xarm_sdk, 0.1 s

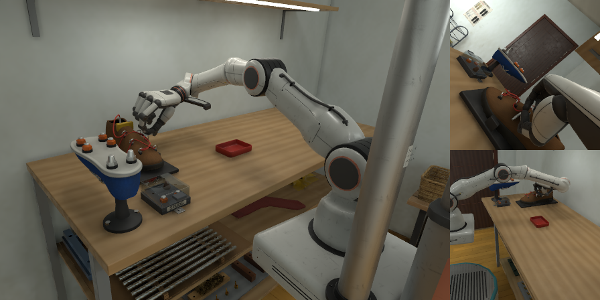R 694 243 96, -7 61 -79, -44 69 57, 0, tips 25 57 154, 26 77 156, 9 61 98, -14 58 87, -30 57 79. Base. Camera -253 597 445, 75 -55 -37, -58 -82 4
arm.set_servo_cartesian([694.1, 243.3, 96.4, 144.2, 12.9, -156.5])
arm.set_gripper_position(0)
arm.move_thumb(24.6, 56.8, 153.6)
arm.move_index(26.4, 76.6, 155.9)
arm.move_middle(9.1, 61.3, 98.1)
arm.move_ring(-13.9, 58.0, 87.1)
arm.move_little(-30.2, 56.7, 78.8)
base.move(0.0, 0.0, 0.0)

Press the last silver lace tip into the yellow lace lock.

arm.set_servo_cartesian([693.4, 241.8, 96.7, 144.2, 12.8, -156.4])
arm.move_thumb(24.6, 55.8, 154.6)
arm.move_index(26.4, 76.6, 156.8)
arm.move_middle(8.3, 61.4, 105.8)
arm.move_ring(-14.0, 57.4, 93.5)
arm.move_little(-29.6, 55.7, 84.7)
base.move(0.1, 0.0, 0.0)
